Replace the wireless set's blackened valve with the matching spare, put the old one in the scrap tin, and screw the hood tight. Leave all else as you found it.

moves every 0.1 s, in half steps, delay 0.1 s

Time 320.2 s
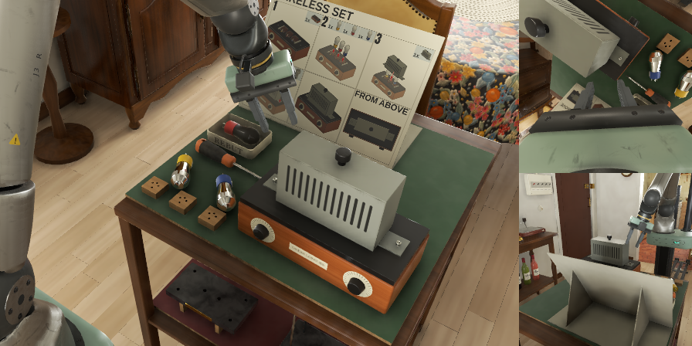C541 R512644452538592495408538492043e445538395

R438542566463462490500
R438542566462464493500
R437542564459464495500
R435542565457464496500
R436542567458466498500
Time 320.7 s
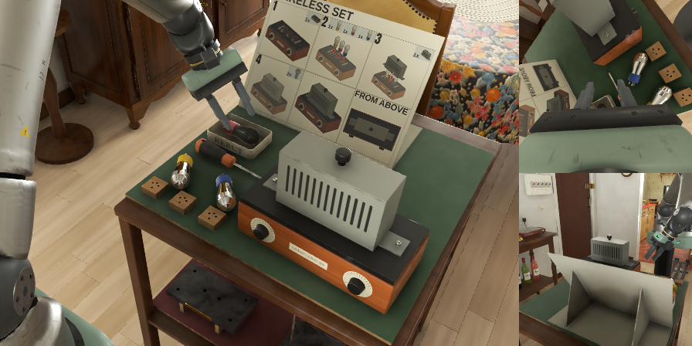C541 R496655468548585478420533451043e437552410

R436540567460468500500
R437540564458468501500
R443538560459472503500
R456530550468478502500
R468522535478484502500
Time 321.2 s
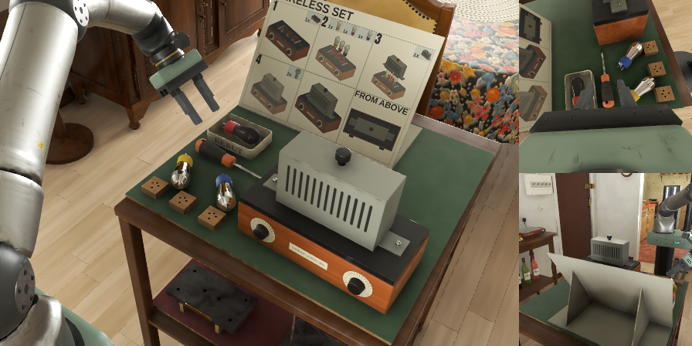C541 R479665486556573462438507421043e432581426

R482510516489492502500
R496504505
R500500500500500500500
hold
hold
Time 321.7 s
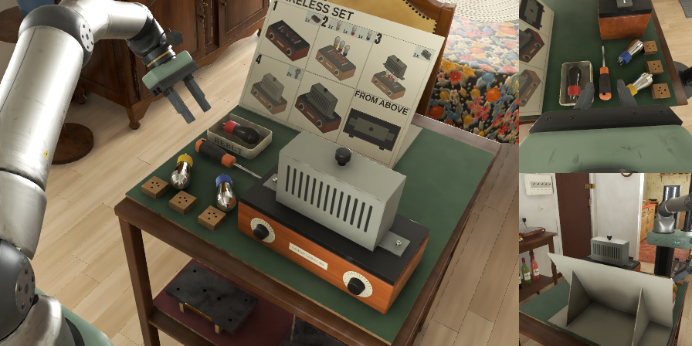C541 R475667489558571459443500418043e431593429

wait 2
R501504502
R501518502e497520499
R500534500e496534500
R499546498e498540501
R500542500e500538500
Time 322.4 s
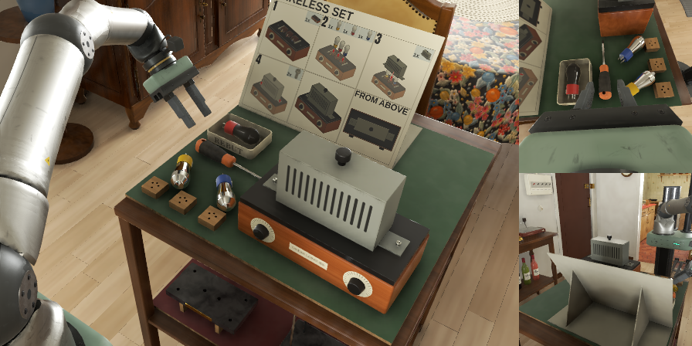C541 R475673489558571459443500418043e431599429

R501536502e500536500
R500530500e500530500
R500526500e499528498
R500518500e501522497
hold
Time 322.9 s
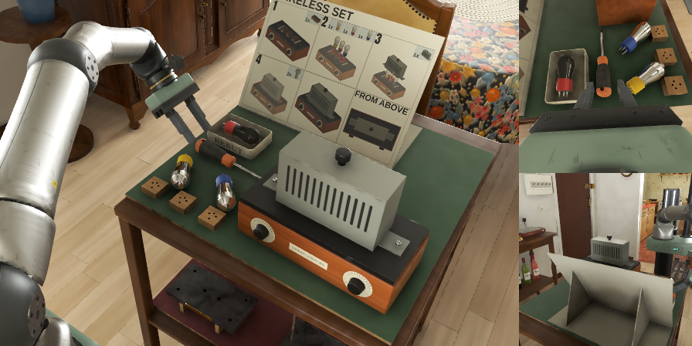C541 R475682489558571459443500418043e431607429

hold
hold
hold
R503500498499500498500
R515500490492500488500
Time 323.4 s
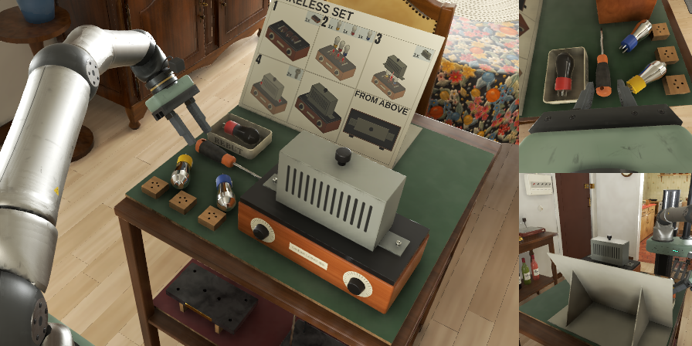C541 R475682489558571459443500418043e431608429

R527504483483500477500
R533508481480502472500
R535510480480502472500
R524518485485500481500
R511528491492500488500
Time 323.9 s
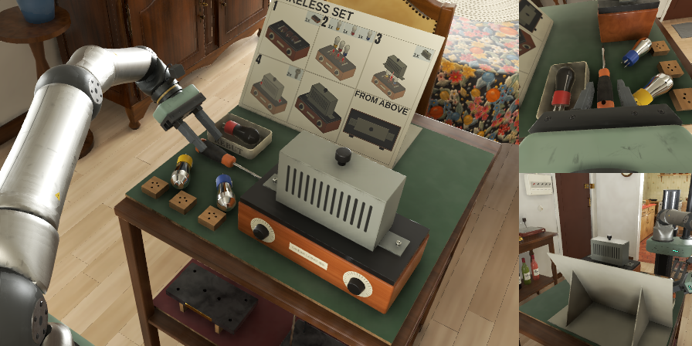C541 R483684484570550450442500419043e430622431

R505530497
R502530499
R502518499
R500506500
hold
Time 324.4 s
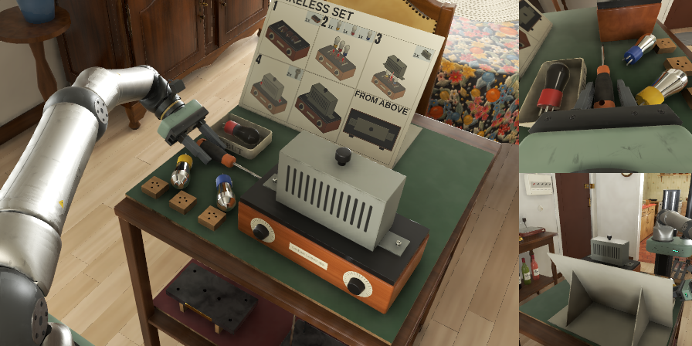C541 R484691483572547449442500419043e431628431

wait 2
R500500500500500500460
R500500500500500500460
R500500500500500500460
hold
R500488500
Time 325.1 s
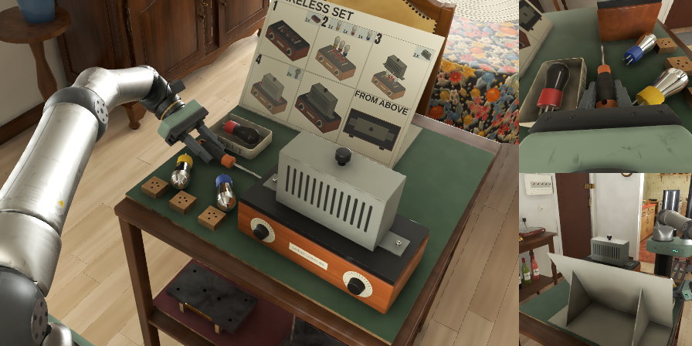C541 R484691483572547449442500419033e431628431

R499466503504500502500
R500438504517504504500
R503418505534508505500
R508408505546512509500
R512404500548514512500
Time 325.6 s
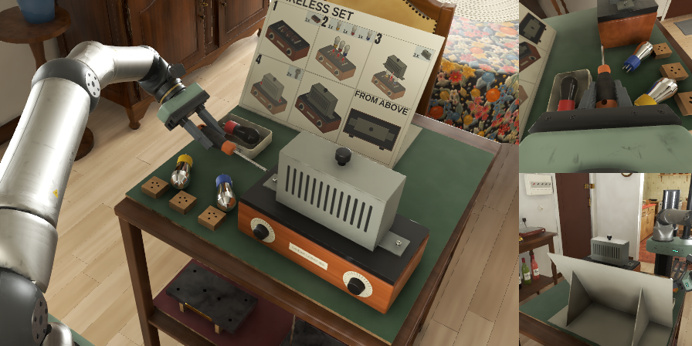C541 R485676484568558456438513422033e430602428

R517404496548516512500
R517404494546518513500
R520406487547518515500
R527410478547520518500
R529414467546522520500
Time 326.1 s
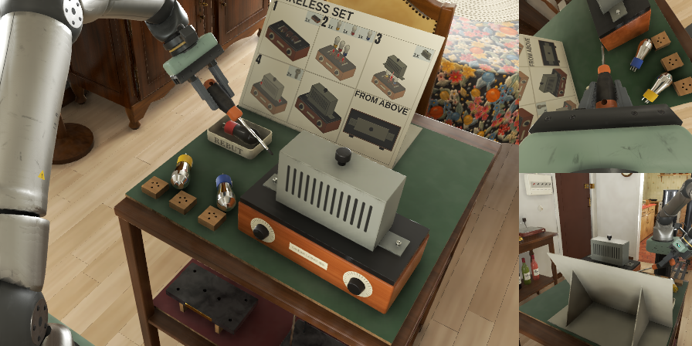C541 R490650482553582479424535445033e435568411

R534420460547524522500
R536428449546524523500
R540438439542524525500
R542450433541524526500
R544458427538524526500
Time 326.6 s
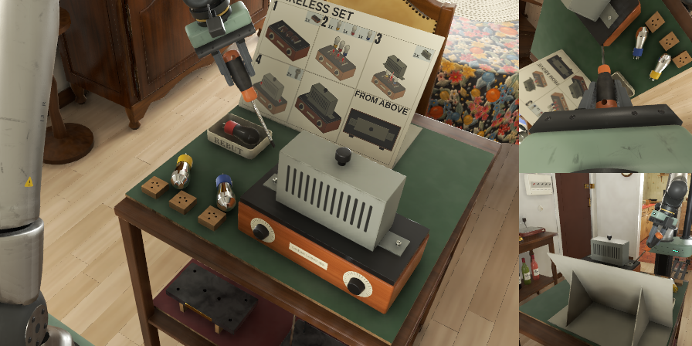C541 R500630468531595509407532481033e444545383

R543466423536524527500
R544474420535522530500
R543484423531520530500
R540494432526518526500
R528510451517514520500
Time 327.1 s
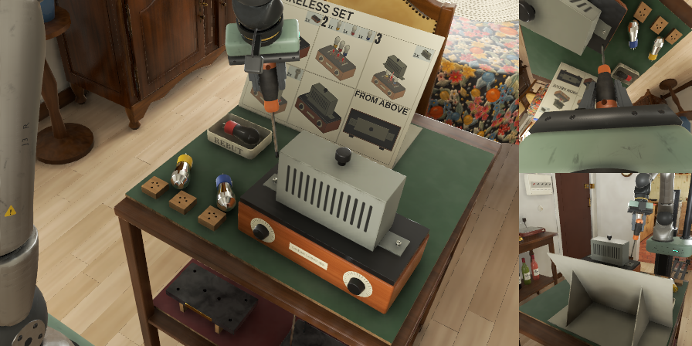C541 R512623447510593536401507509033e450537362

R514530474508506509500
R504532495502502503500
R500516500
hold
hold
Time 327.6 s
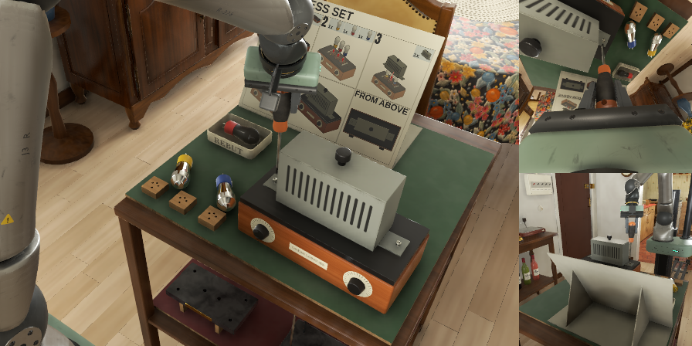C541 R515628442506591541401500514033e452537361

hold
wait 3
R500512500501500502500
R499522498502500503500
R499524498
R500518500
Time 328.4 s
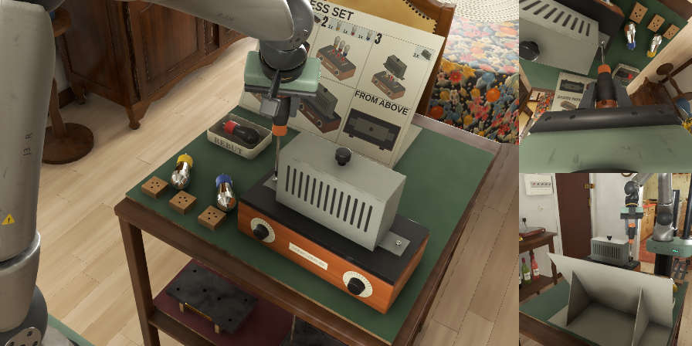C541 R514631442504591542401498514033e453537362

R500512500
hold
R500510500500500500500
hold
hold
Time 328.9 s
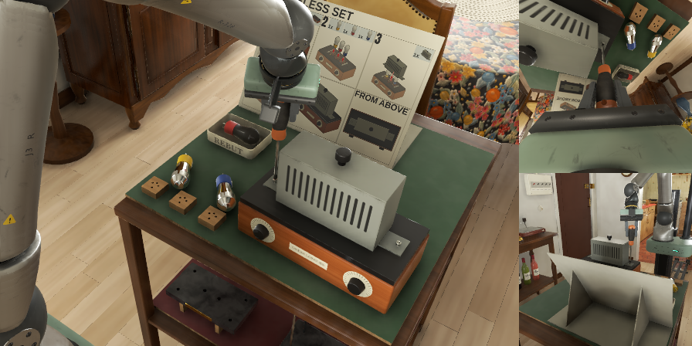C541 R514632442504590542401498514033e453538362

R498510501494500502505
R498510501487500501500
R499510498478498502500e498512530
R500510496473498503500
R500510496469500503505
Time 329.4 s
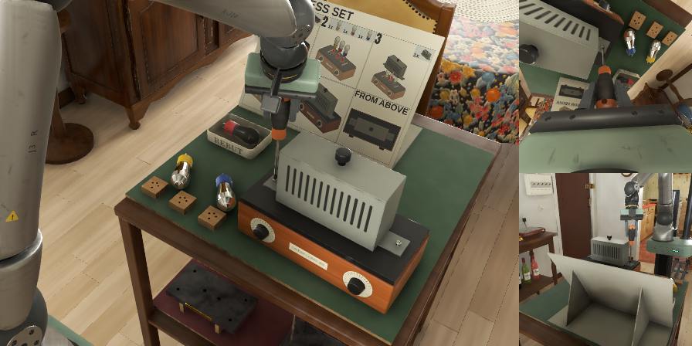C541 R514632442503595531401499513033e453539367

R500510496468502502500
R500508496469500503500
R500508496471500502500
R501508497475500502500
R500506496481500503500
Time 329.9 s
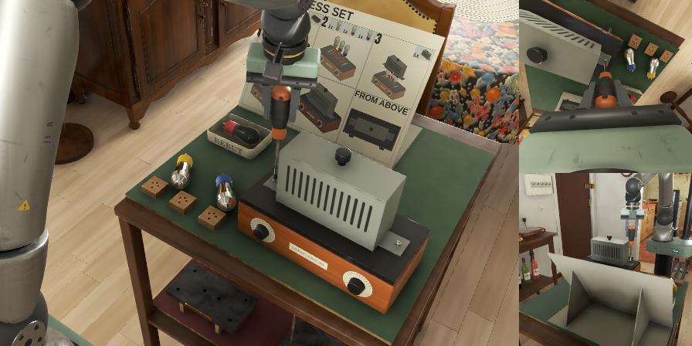C541 R514633441501600506401500514032e455544376

R500506496487500501500
hold
hold
R501506497498500501505
R502506499498500501490
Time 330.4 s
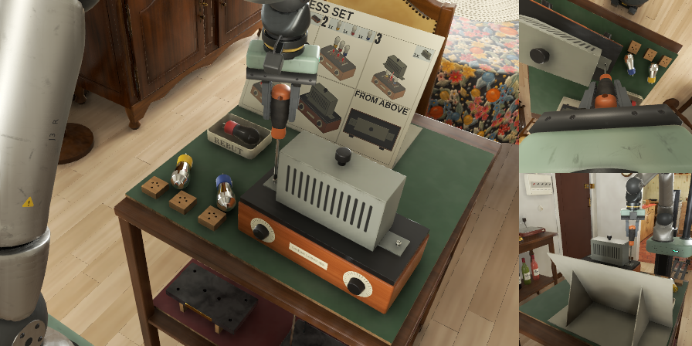C541 R514633441500600501401500514032e455545378

R501506502
R501508502498508501500
R501508502500546500500
R501508502500586500500
R499508503500602500500
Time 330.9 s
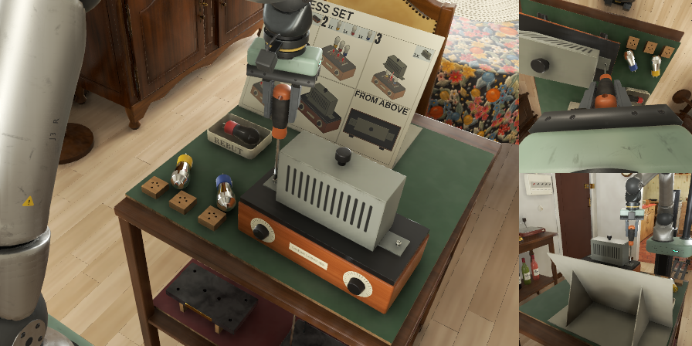C541 R514633441500600500407500537032e455545379

R499508503500606500500
R500508500500606500500
R500508500500606500500e478506521
R500508500500606500500
R498508501499608498500
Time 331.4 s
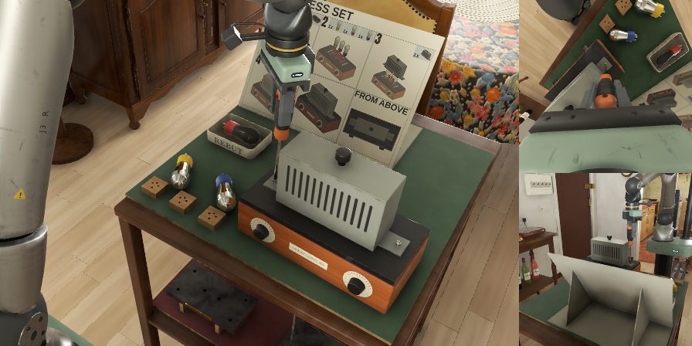C541 R514633441500600500492500600032e449547385

R498508501500608500500
R500508500500606500500
R500508500500606500500
R498508501500608500500
R498508501500608500500
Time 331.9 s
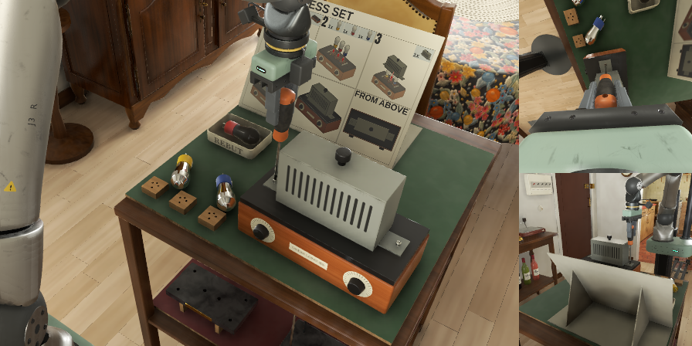C541 R514633441500600500574500567032e445549389

R499508503499606498500
R499508503500606500500e474520531
R500506500500600500500
R498496501499562498500
R498486501499514498500
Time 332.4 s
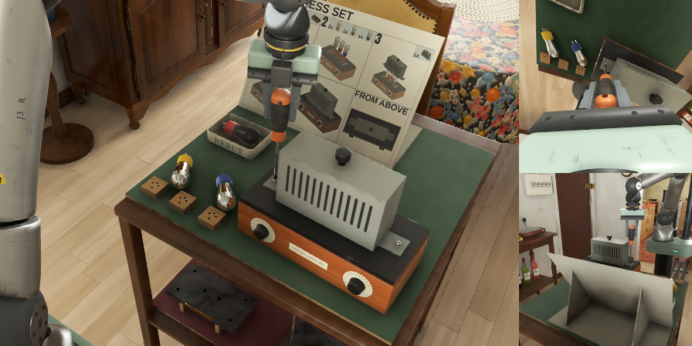C541 R514633441500600500597500477032e439553396

R500486500500456500500
R502494499501410502500
R502498499500392500500
R500498500500388500500
R500500500500388500500
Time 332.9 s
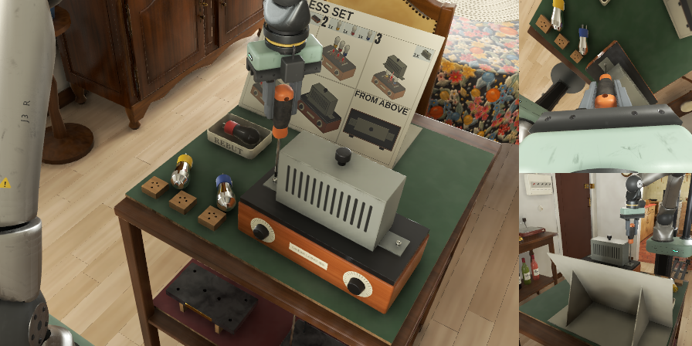C541 R514631441500600500586500552032e443549390

R500500500500388500500
R500500500500388500500
R500500500500388500500
R500500500500388500500e515494486
R500498500500388500500
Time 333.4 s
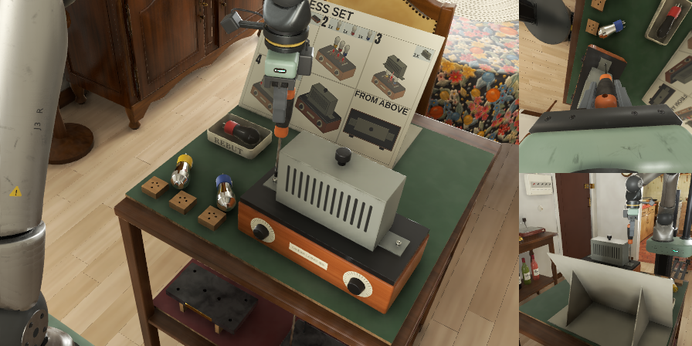C541 R514631441500600500494500600032e449546384

R499500503500388500500
R502500499500390500500
R500498500500388500500
R500498500500388500500
R500500500499388498500
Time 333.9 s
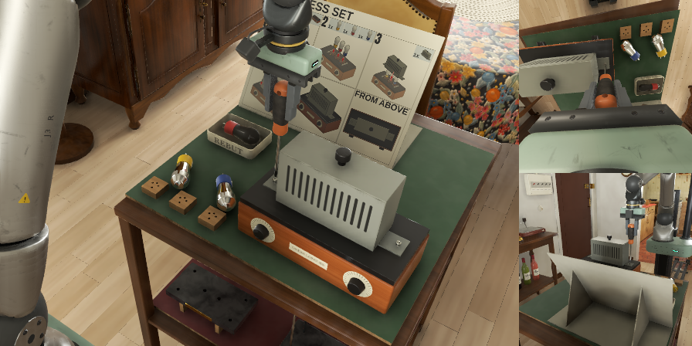C541 R514631441500600501409500542032e454545379

R500500500499388498500
R500500500500388500500
R500500500500388500500
R500500500500388500500
R498500501500388500500e510500494
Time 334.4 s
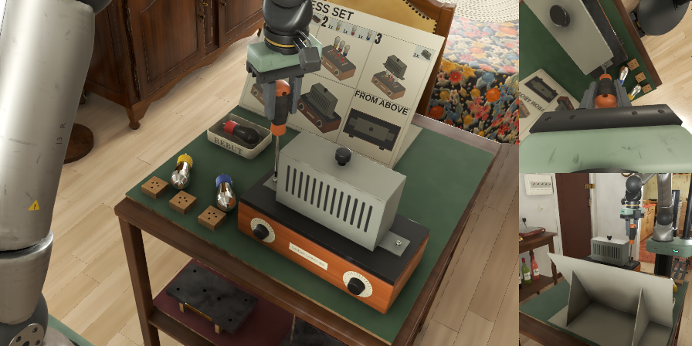C541 R514631441500600500420500439032e458544376

R500502500500388500500
R498506501500396500500
R502512499500436500500
R500516500500478500500
hold
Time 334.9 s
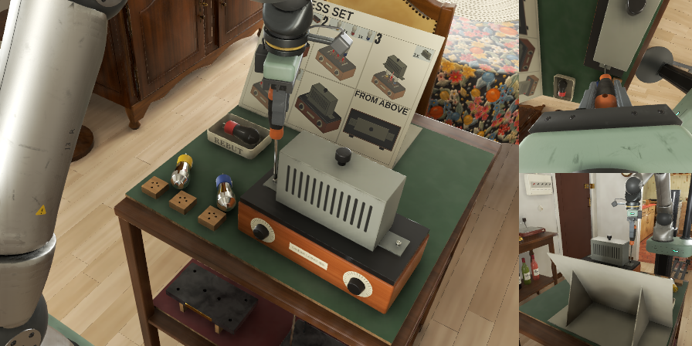C541 R514633441500600500480500402032e461545374

hold
R500508500500550500500
R500508500500598500500
R500508500500612500500
R501508502500614500500
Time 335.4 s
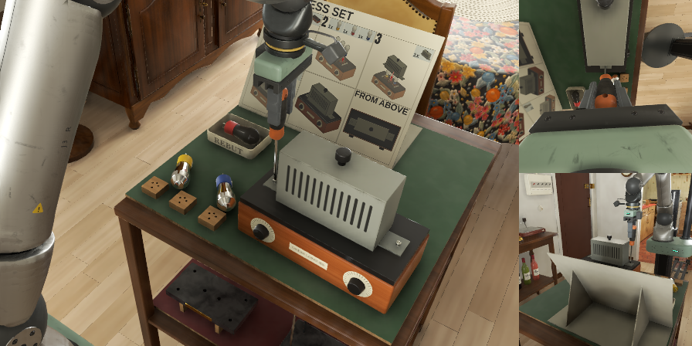C541 R514633441500600500438500421032e460545375

R500508500500614500500
R498508501500614500500
R498508501500616500500
R501508502500616500500e480504520
R501508502500614500500e478506521
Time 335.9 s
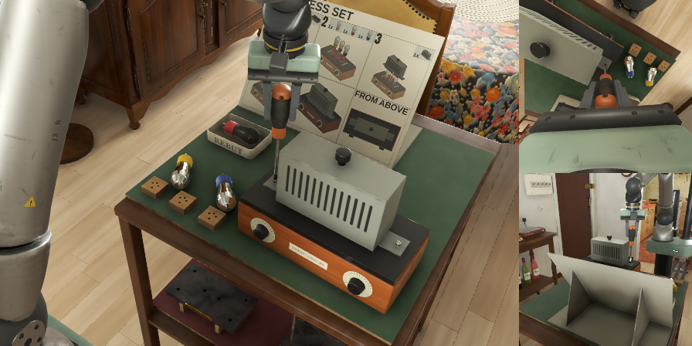C541 R514633441500600500404500528032e454545380

R498508501500614500500
R500508500502614499500
R500508500502616499500
R501508502500616500500
R501508502500614500500
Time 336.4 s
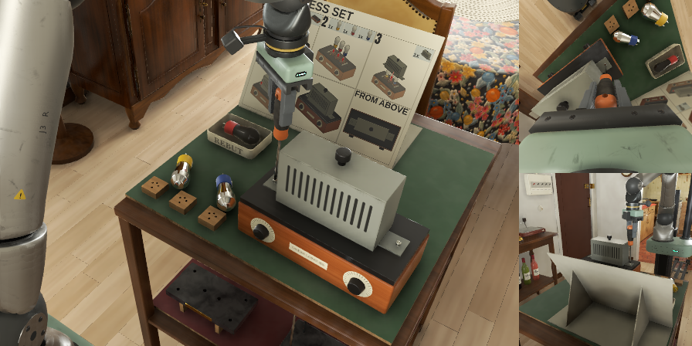C541 R514633441500600500480500598032e450547384

R498508501502614499500
R498508501502616499500e475510523
R501508502500616500500e473514529
R499508503500614500500
R501508502500614500500
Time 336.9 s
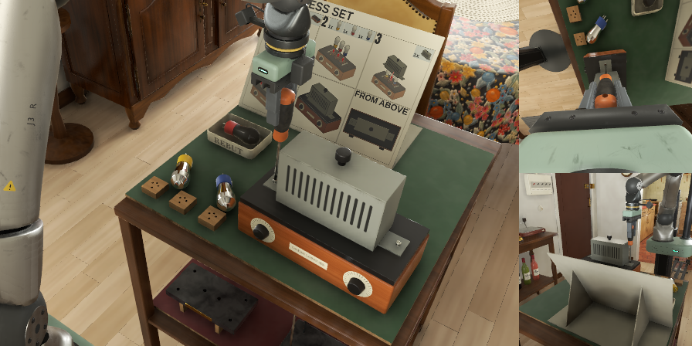C541 R514633441500600500577500564032e444550390

R501508502500614500500
R499508503499616498500
R498506501501608497500
R498496501501566497500
R500486500500516500500
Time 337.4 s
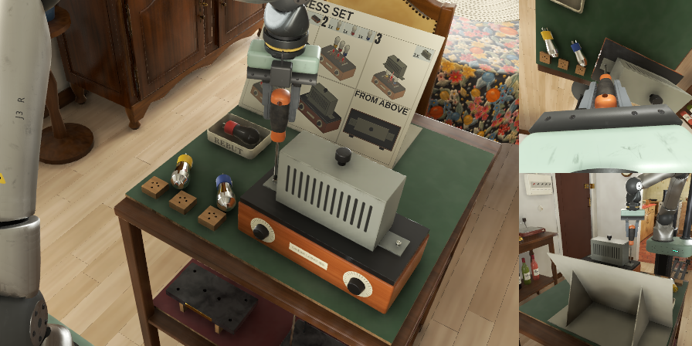C541 R514633441500600500598500480032e439553395

R500486500500458500500
R500494500500410500500
R500498500500392500500e518486479
R501498502500388500500
R500500500500388500500
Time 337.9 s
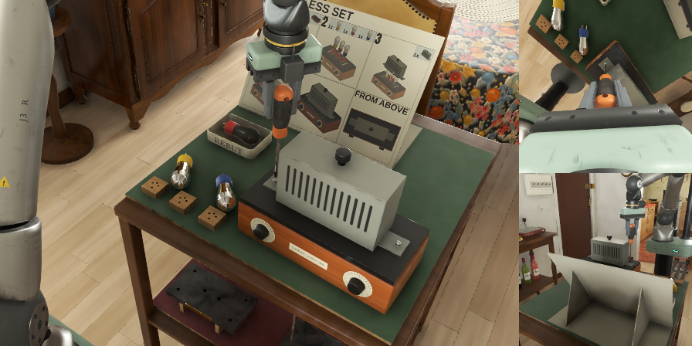C541 R514631441500600500586500552032e443550391

R502500499500388500500
R500500500500388500500
R500498500500388500500
R500500500500388500500
R500500500500390500500
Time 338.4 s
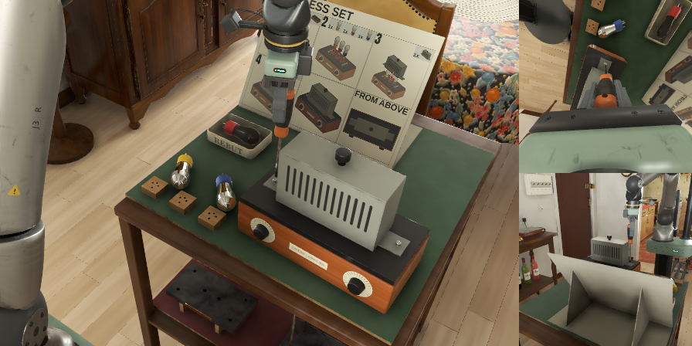C541 R514631441501600500505500600032e447547385

R500500500498388501500
R500498500498388501500
R500498500500388500500e511496488
R500500500500388500500
R500502500500388500500
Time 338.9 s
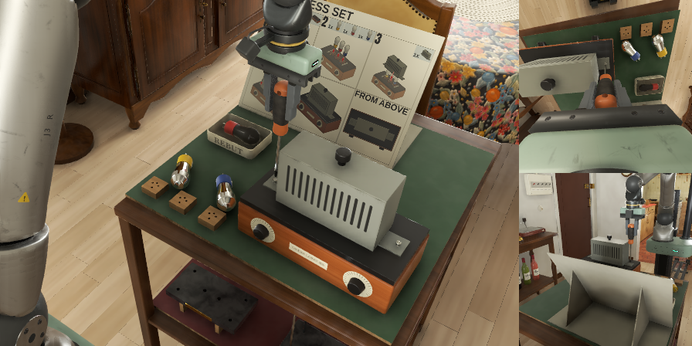C541 R514631441500600500409500542032e453545380

R500500500500388500500
R500498500500388500500
R500500500500388500500
R500500500500388500500
R500500500500388500500
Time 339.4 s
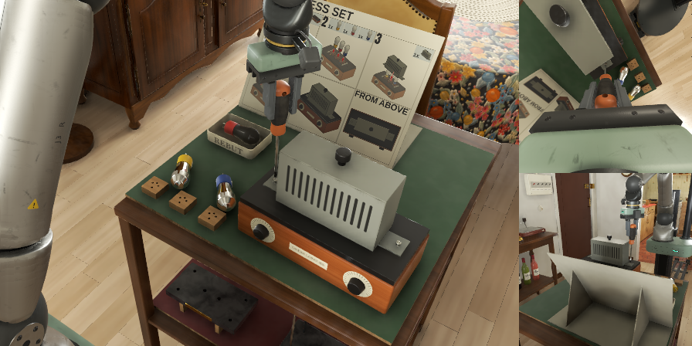C541 R514631441500600500420500439032e458545376

R500502500500388500500
R500506500500396500500
R500512500500436500500
R500514500
R500510500
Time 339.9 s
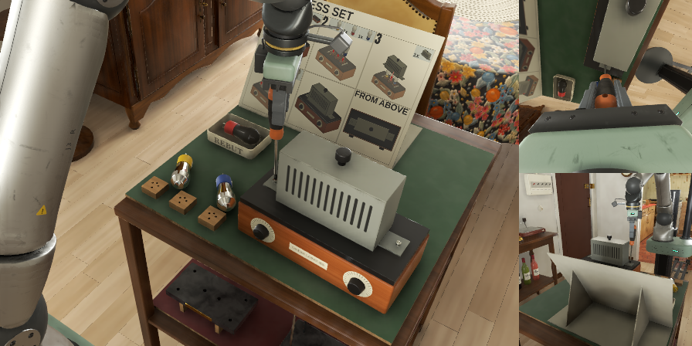C541 R514633441500600500480500402032e461545374

hold
R500508500500500500500
hold
R500508500500508500500
R500508500500548500500e488502510
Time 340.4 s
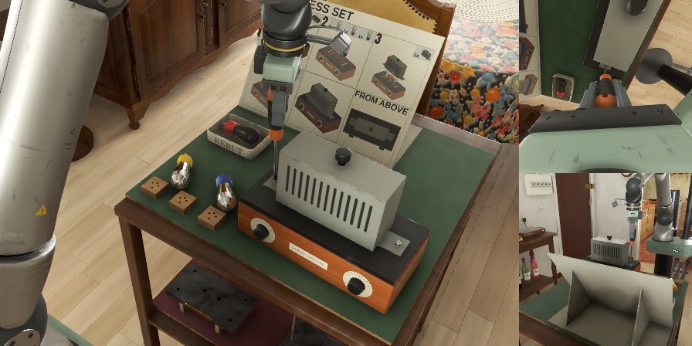C541 R514633441500600500478500402032e461545374

R500508500500592500500e482502516
R500508500500610500500e484502515
R500508500500614500500e484502515
R501508502500616500500
R499508503500616500500
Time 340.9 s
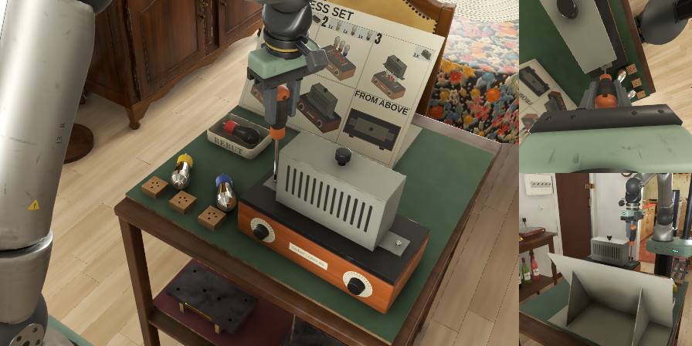C541 R514633441500600500407500464032e457545378

R500508500502614499500
R500508500502614499500
R501508502502616499500
R499508503500616500500
R499508503502614499500
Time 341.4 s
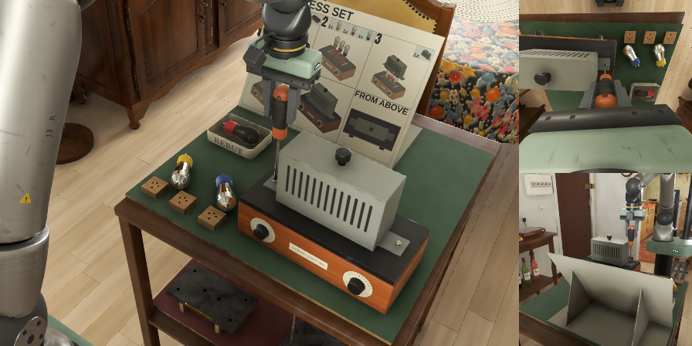C541 R514633441500600500418500557032e453546381

R501508502502614499500e478506521
R501508502502616499500e477508524
R499508503502614499500e478510521
R501508502502614499500
R501508502502616499500
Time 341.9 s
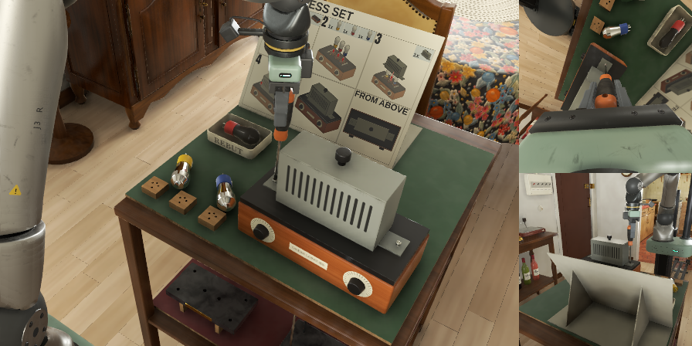C541 R514633441500600500512500599032e448548386

R501508502502614499500
R499508503502614499500
R499508503500614500500
R499508503499616498500
R501508502501616497500e471520533
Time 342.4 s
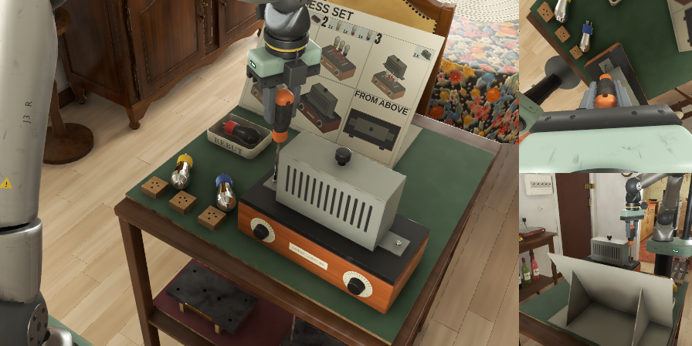C541 R514633441500600500597500525032e442552393

R500506500502606499500e473520532
R501496502500566500500
R499486503499516498500
R498486501501458497500
R499494498500410500500
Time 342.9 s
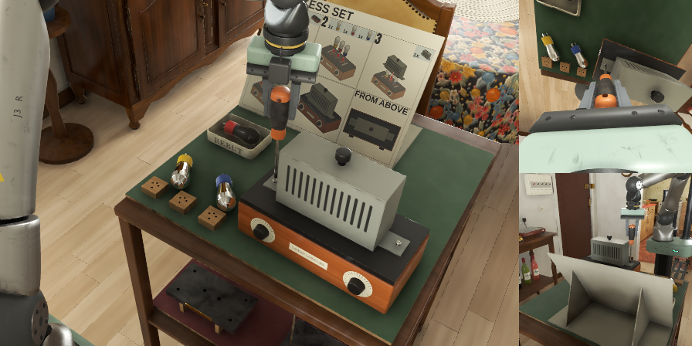C541 R514631442501600500600499491032e438553396

R502500499500392500500
R501498502500388500500
R500498500500388500500
R500500500500388500500
R499500498500388500500
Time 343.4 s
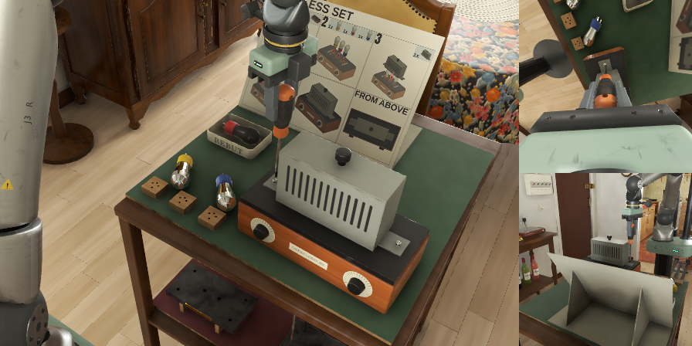C541 R514631442501600500556499583032e445548388

R500498500498388501500
R500500500498390501500
R500500500500388500500e515494486
R501498497500388500500
R500500500500388500500
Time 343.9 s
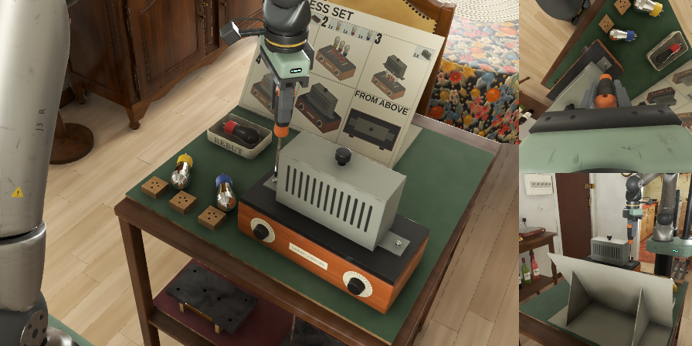C541 R514631441500600500453500588032e450546383

R501500502500388500500
R500500500500388500500
R500500500500388500500
R500500500500388500500
R500498500500388500500
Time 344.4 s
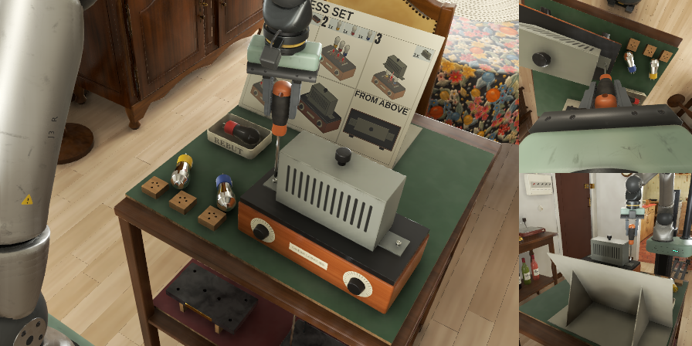C541 R514631441500600500400500500032e455545379

R500498500500388500500
R500500500500388500500e511500491
R500500500500388500500
R500502500500388500500
R502506499500396500500
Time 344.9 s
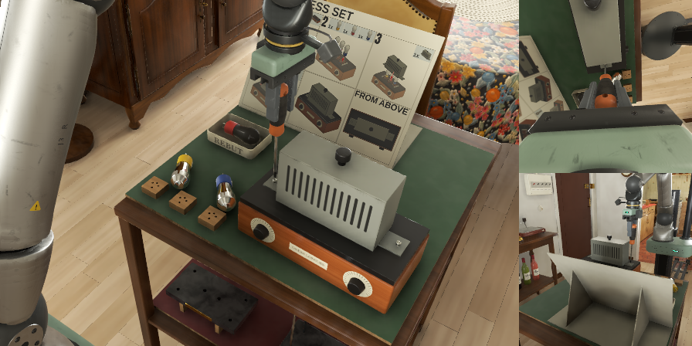C541 R514631441500600500453500412032e459545375

R500512500500436500500
R498516501502478499500
hold
hold
hold
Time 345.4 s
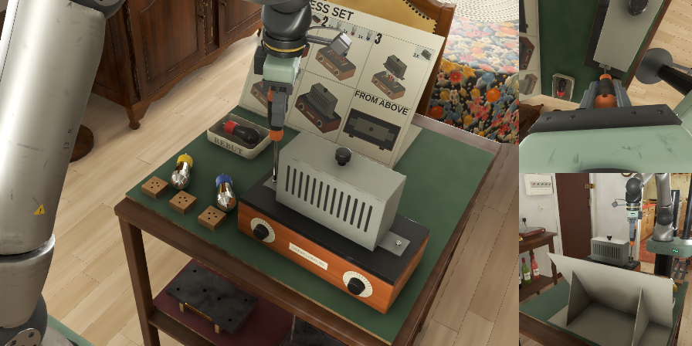C541 R514633441500600500481500402032e461545375

R501508502500550500500
R501508502500598500500
R500508500500612500500
R500508500502614499500
R500508500502616499500
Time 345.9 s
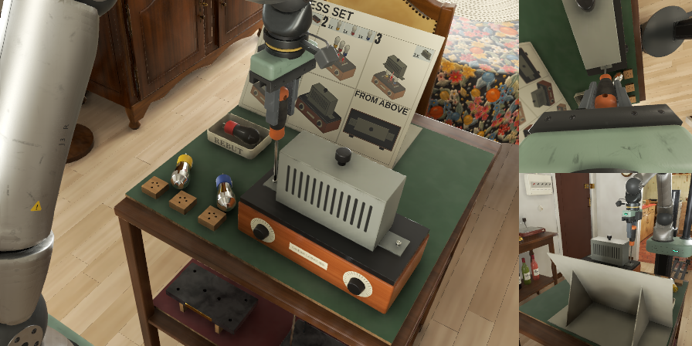C541 R514633441500600500417500445032e458545377

R501508502500614500500e480504520
R501508502500614500500e478504521
R498508501500616500500e480504517
R498508501502616499500e482504516
R500508500502614499500e482506516
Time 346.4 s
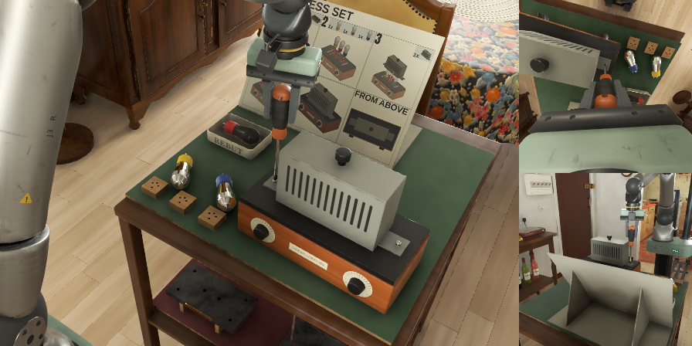C541 R514633441500600500412500548032e452546382

R501508502500614500500e483508518
R501508502500614500500e482508521
R499508503502614499500e480506520
R499508503502616499500e480508520
R501508502502616499500e479510523
